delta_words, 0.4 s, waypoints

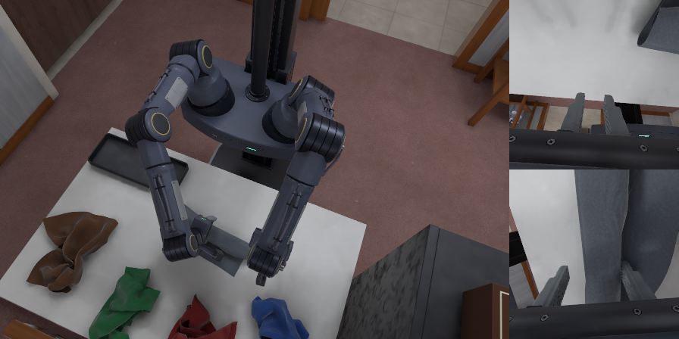R -96 1105 371, 23 84 49, -36 54 -76, 66. L 109 1039 335, 21 82 53, -93 0 36, 24. Base. Camera 1940, 4 88 47, 100 -5 0

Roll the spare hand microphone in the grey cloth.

R up 3 tipnear 12 tipleft 6 open 4 L right 0 B500500500
